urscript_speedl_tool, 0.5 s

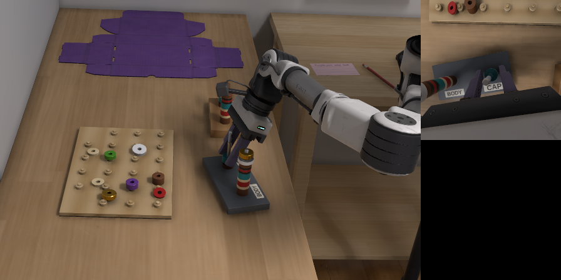R 89 819 1272, -40 91 -12, -31 -1 95, 35. Base. Camera 866, 3 52 85, 100 -6 0

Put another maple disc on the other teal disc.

speedl(in_tool([0.043, 0.000, -0.092, 0.00, 0.00, 0.00]), a=5)
rq_move(174)
set_base([0.000, 0.000, 0.000])
